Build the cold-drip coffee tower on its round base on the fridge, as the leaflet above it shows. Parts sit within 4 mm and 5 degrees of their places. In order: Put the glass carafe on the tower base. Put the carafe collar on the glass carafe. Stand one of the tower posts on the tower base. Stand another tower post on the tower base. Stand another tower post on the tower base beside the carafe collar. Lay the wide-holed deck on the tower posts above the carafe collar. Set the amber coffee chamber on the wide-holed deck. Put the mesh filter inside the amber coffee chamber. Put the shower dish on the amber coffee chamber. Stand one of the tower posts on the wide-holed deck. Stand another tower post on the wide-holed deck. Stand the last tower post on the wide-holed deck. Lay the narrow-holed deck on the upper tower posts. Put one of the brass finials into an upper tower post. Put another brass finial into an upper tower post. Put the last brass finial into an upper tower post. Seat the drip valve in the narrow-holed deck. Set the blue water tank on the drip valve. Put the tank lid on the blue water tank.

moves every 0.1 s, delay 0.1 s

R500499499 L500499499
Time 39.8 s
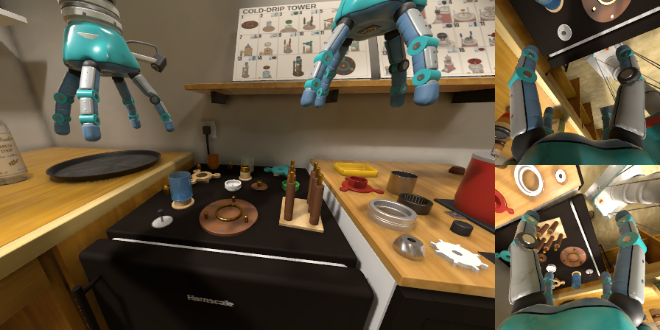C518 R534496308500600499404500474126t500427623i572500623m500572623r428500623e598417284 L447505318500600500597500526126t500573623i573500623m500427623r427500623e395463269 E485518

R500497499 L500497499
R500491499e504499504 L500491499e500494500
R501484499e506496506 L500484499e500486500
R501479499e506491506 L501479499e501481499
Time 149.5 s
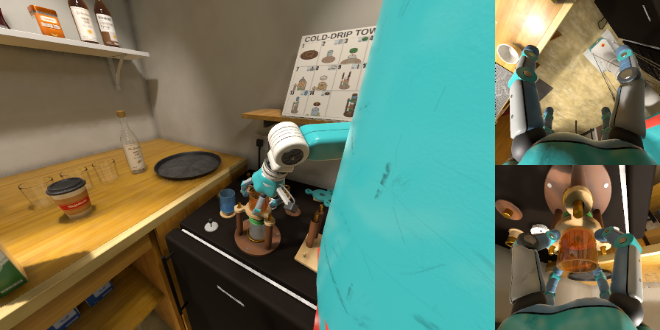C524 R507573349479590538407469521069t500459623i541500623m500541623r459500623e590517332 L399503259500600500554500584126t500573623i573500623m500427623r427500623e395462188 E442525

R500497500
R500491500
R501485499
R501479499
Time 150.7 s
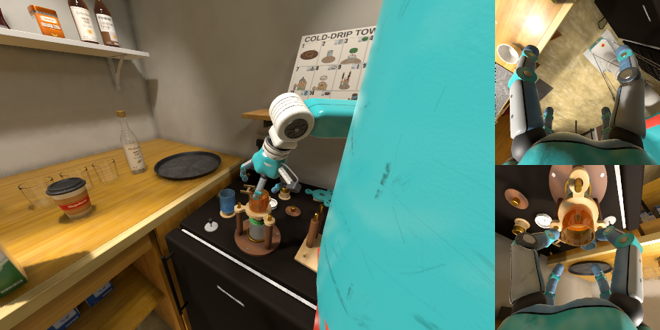C524 R507560349479590538407470521071t500458623i542500623m500542623r458500623e590511336 L399503259500600500554500584126t500573623i573500623m500427623r427500623e395462188 E442525

R469497508495497496500m500488500
R462501511492495493500t500512500i488500500m500488500r512500500
R462510510491494492500t500512500i488500500m500488500r512500500
R465519509491493493500t500503499i496500499m500496499r504500499
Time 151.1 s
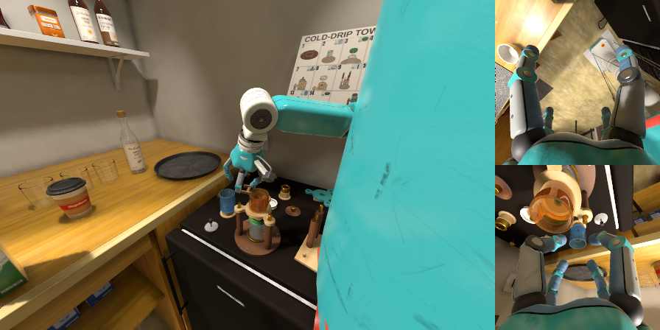C524 R492560353484594529404478518045t500471623i530500623m500530623r470500623e576515342 L399503259500600500554500584126t500573623i573500623m500427623r427500623e395462188 E442525

R469530509490493493500t500506498i490500497m500490497r510500497
R471537508490493493500t500501500i498500500m500498500r502500500
R472541507490493493500t500504499i496500499m500495499r504500499
R474541507491493494500t500505499i493500498m500493498r507500498
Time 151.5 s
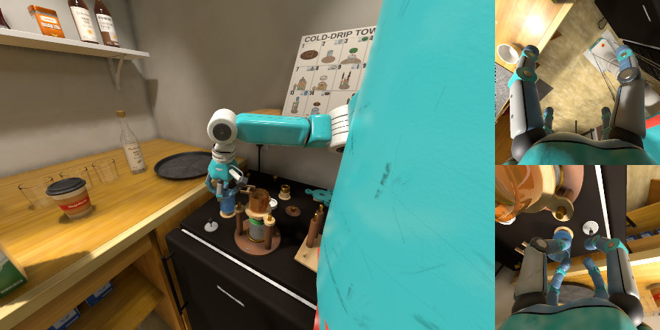C524 R478575357493599513401491510032t500477622i522500622m500522622r478500622e557521344 L399503259500600501554500584126t500573623i573500623m500427623r427500623e395462188 E442525

R479536505492494495500t500499501i501500501m500501501r499500501
R483530504493495496500t500501500i497500500m500497500r503500500
R488523503496497498500t500498501i503500502m500503502r497500502
R492516502t500502500i498500500m500497500r502500500
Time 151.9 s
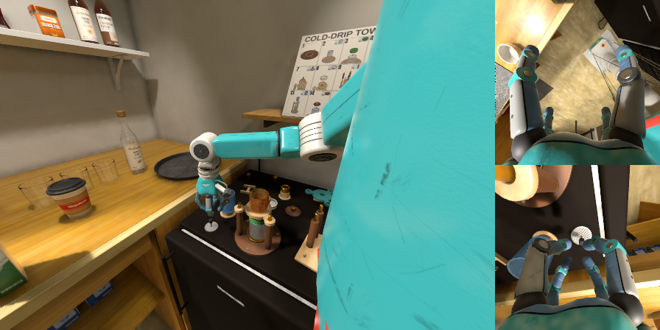C524 R469591359500600501400500502027t500479622i520500622m500519622r480500622e540525342 L399503259500600500554500584126t500573623i573500623m500427623r427500623e395462188 E442525

R497507500500500500500t500498501i502500501m500502501r498500501
R500501500t500500501
Rt500499501
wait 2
R499503499
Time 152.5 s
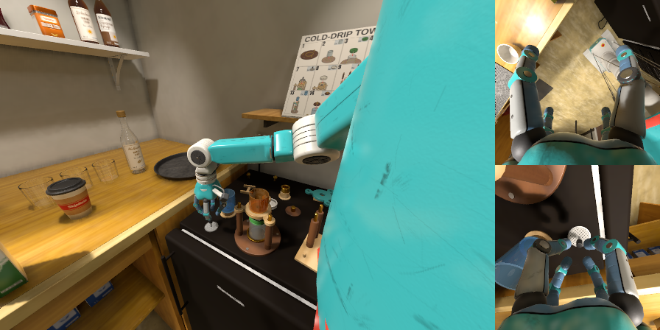C524 R468594359500600500400500501029t500478623i521500623m500521623r479500623e536526340 L399503259500600500554500584126t500573623i573500623m500427623r427500623e395462188 E442525

R498507499
R498509499
R499509499
R500509499
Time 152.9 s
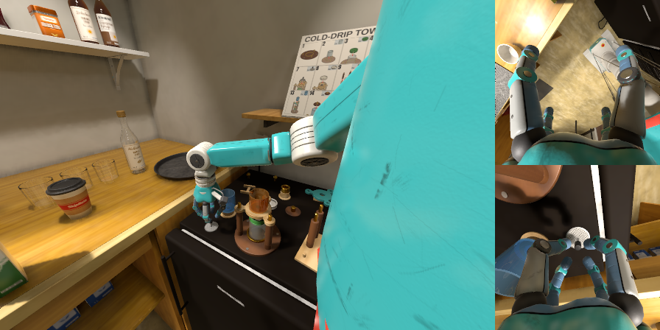C524 R467597359500600500400500502030t500478623i521500623m500521623r478500623e535527339 L399503259500600500554500584126t500573623i573500623m500427623r427500623e395462188 E442525

R501508499
R501504499
R501501500
R501499500
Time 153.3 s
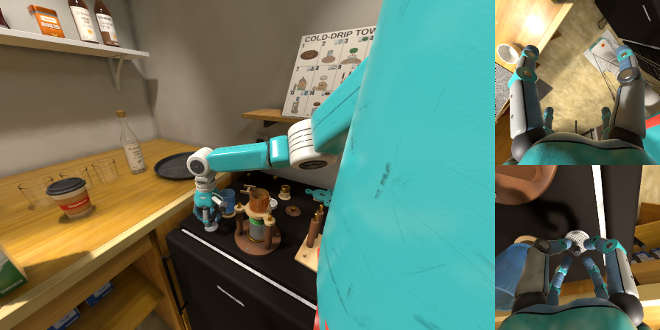C524 R466601359500600500400500501030t500478623i521500623m500521623r478500623e534528338 L399503259500600500554500584126t500573623i573500623m500427623r427500623e395462188 E442525

hold
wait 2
Rt500506500i496500500m500495500r504500500
hold
Rt500506500i496500500m500495500r505500500
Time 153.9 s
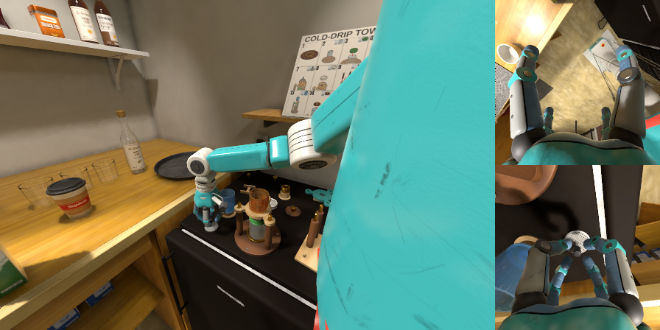C524 R467601359500600500400500501025t500481624i520500623m500519623r480500623e533528338 L399503259500600500554500584126t500573623i573500623m500427623r427500623e395462188 E442525

Rt500506500i495500500m500495500r505500500
Rt500506500m500495500r505500500
Rt500506500i495500500m500495500r505500500
Rt500506500i495500500m500495500r505500500
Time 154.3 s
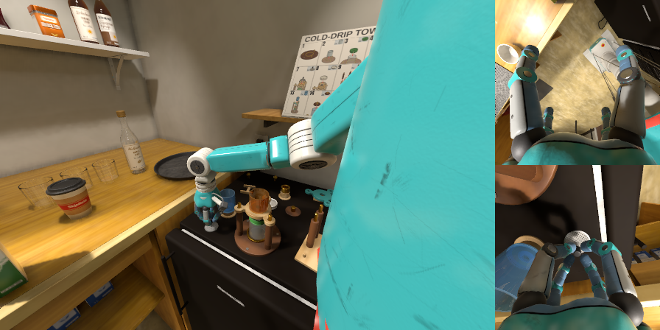C524 R467601359500600500400500502012t500488624i515500623m500514623r485500623e534528338 L399503259500600500554500584126t500573623i573500623m500427623r427500623e395462188 E442525

Ri495500500m500494500r505500500
Rt500500499i495500500m500499499r505500500
Ri495500500r501500500
Rt500505498i497500499m500494498r504500498
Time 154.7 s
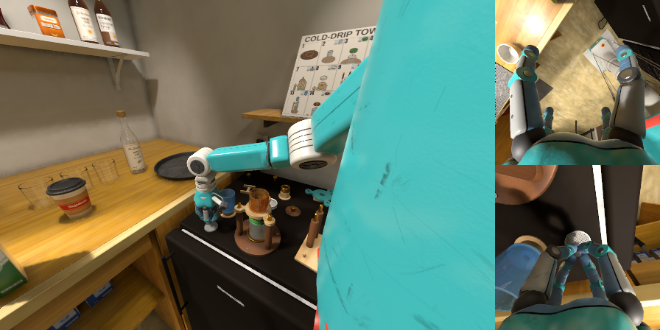C524 R467601359500600500400500502010t500490624i511500624m500513624r488500624e534528338 L399503259500600500554500584126t500573623i573500623m500427623r427500623e395462188 E442525

Rt500509496i493500495m500488495r509500495
Rt500511495i490500493m500486493r512500493
Rt500510495i490500494m500486493
Rt500509496
Ri491500495
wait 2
R502491499
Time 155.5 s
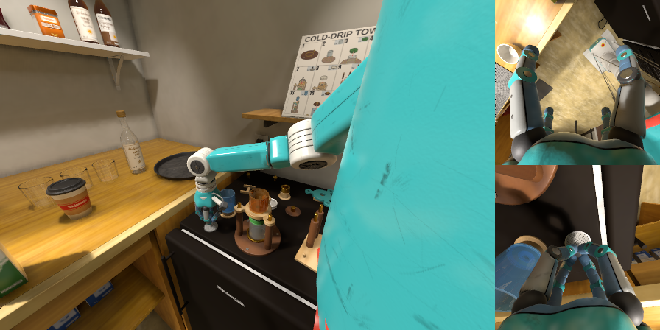C524 R467601359500600500400500502007t500491624i510500623m500512624r489500623e533528338 L399503259500600500554500584126t500573623i573500623m500427623r427500623e395462188 E442525

R503482499
R509472499
R515465497
R520458496
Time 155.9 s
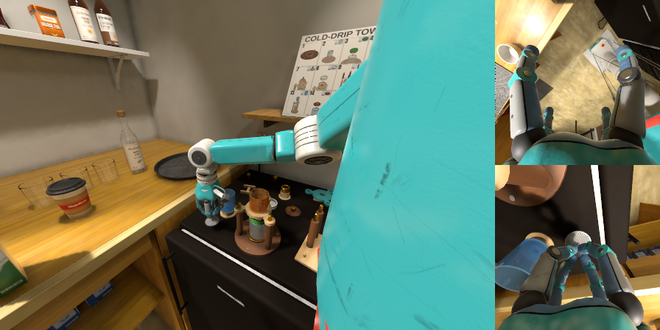C524 R469592358500600500400500502007t500491624i510500623m500512624r489500623e537526340 L399503259500600500554500584126t500573623i573500623m500427623r427500623e395462188 E442525

R523454495
R525452495
R526453495
R528456494
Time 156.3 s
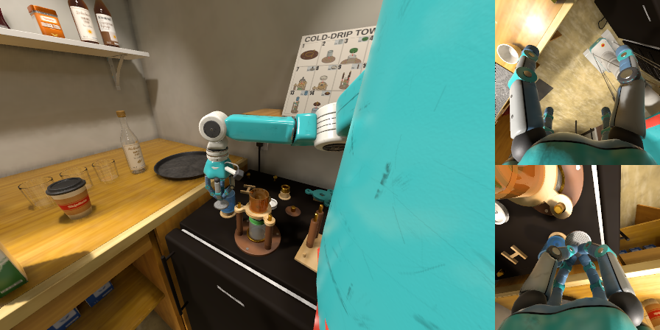C524 R479572356500600501400500501007t500492624i510500623m500512624r489500623e550520346 L399503259500600500554500584126t500573623i573500623m500427623r427500623e395462188 E442525

R531459492
R532467491
R533476492
R534487492
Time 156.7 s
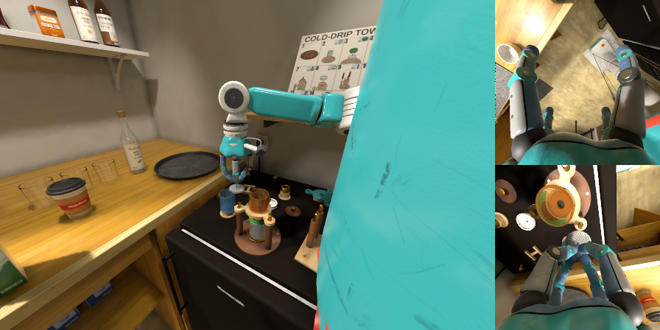C524 R493557353500600501400500501007t500491624i510500623m500512624r489500623e563512349 L399503259500600500554500584126t500573623i573500623m500427623r427500623e395462188 E442525

R533496492e533492492
R527501493
R519502495
R510501497
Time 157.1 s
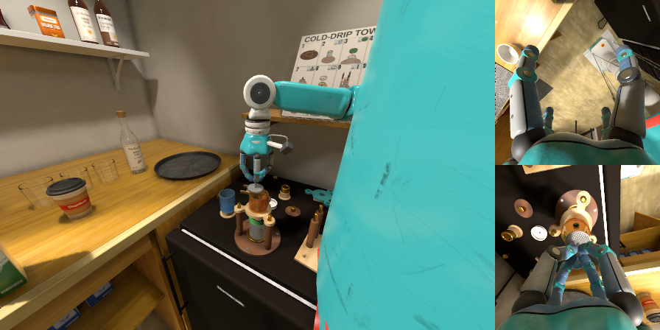C524 R505555350500600500400500502007t500492624i510500623m500512624r489500623e576507346 L399503259500600500554500584126t500573623i573500623m500427623r427500623e395462188 E442525

hold
hold
hold
R501501499
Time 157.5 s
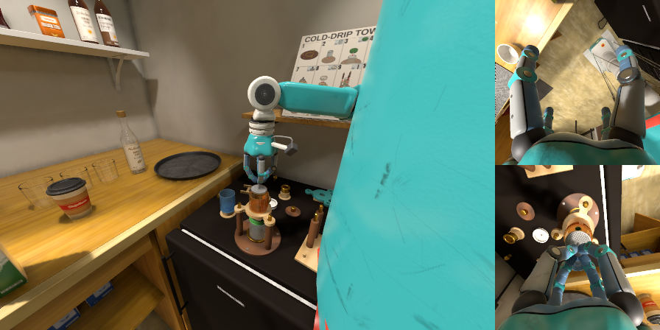C524 R507556350500600500400500501007t500492624i510500623m500512624r489500623e579507345 L399503259500600500554500584126t500573623i573500623m500427623r427500623e395462188 E442525

R501504499500500499500
R501505499
R501504499
R501504499
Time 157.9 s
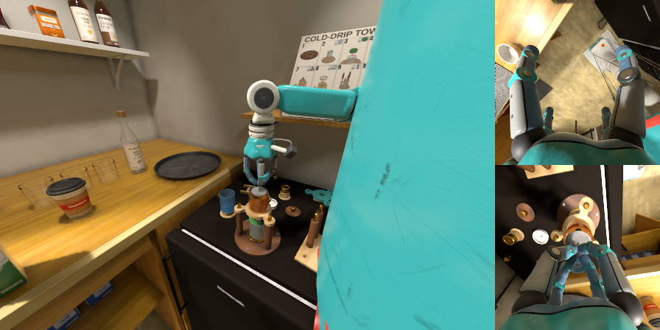C524 R507558349501600500400501502007t500492624i510500623m500512624r489500623e579507345 L399503259500600500554500584126t500573623i573500623m500427623r427500623e395462188 E442525

R500504500
R500506500
R501508500
R501508499
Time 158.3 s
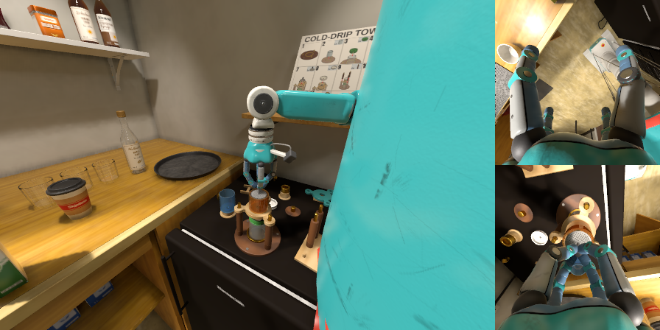C524 R507561350501600500400501501007t500492624i510500623m500512624r489500623e579509344 L399503259500600500554500584126t500573623i573500623m500427623r427500623e395462188 E442525

R501508499
R501507500
R501507500
R501506499
